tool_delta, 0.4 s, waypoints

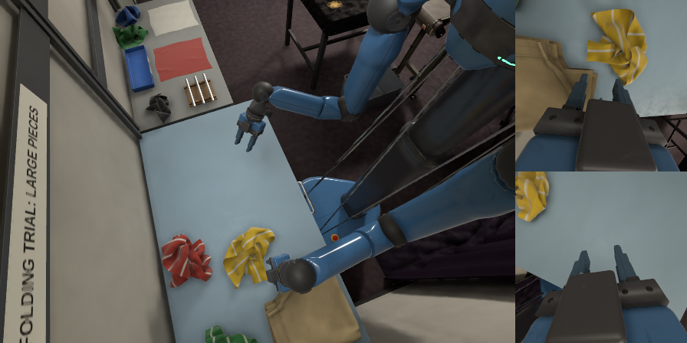R -88 843 494, -37 82 -44, -81 -4 59, 47. L 18 861 27, -27 96 8, -24 -15 96, 48. Base. Camera 1826, -4 91 41, 100 4 0

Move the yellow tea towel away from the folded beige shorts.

R500500500 L493484515496494488503 B500500500
